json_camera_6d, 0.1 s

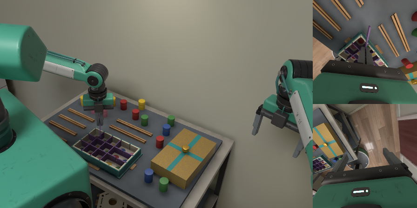R 327 102 823, -5 82 58, 72 43 -55, 110. L -223 71 1184, -5 83 55, 98 -5 17, 2. Base. Camera 858, 5 -81 -58
{"right": {"position": [0.327, 0.102, 0.823], "rotation": [0.696, -0.385, 0.607, 0.717, 0.432, -0.547], "gripper": 0.110}, "left": {"position": [-0.223, 0.071, 1.184], "rotation": [-0.167, -0.554, 0.816, 0.985, -0.053, 0.166], "gripper": 0.002}, "base": [0.000, 0.000, 0.000]}

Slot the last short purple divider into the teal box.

{"right": {"position": [0.327, 0.102, 0.823], "rotation": [0.696, -0.385, 0.607, 0.717, 0.432, -0.548], "gripper": 0.110}, "left": {"position": [-0.202, 0.089, 1.161], "rotation": [-0.003, -0.544, 0.839, 0.999, 0.041, 0.030], "gripper": 0.000}, "base": [0.000, 0.000, 0.000]}
